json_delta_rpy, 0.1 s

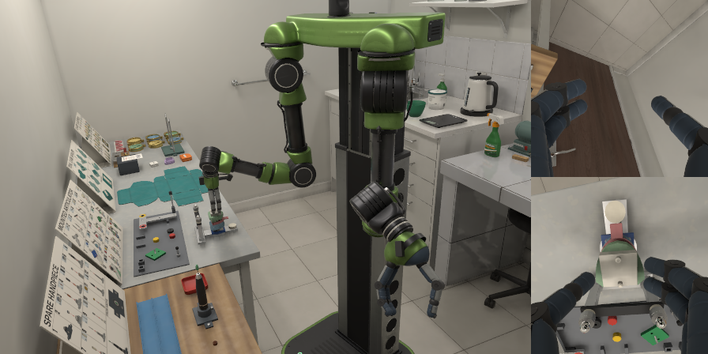R 315 -421 927, 1 1 -100, 34 94 1, 50, tips 0 -34 146, 12 33 146, -12 33 147. L 388 562 1093, 41 46 -79, -38 87 31, 67, tips 0 42 145, 12 -42 147, -12 -41 147. Base. Camera 986 983 1705, -50 -77 -40, -81 58 -8

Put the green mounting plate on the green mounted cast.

{}
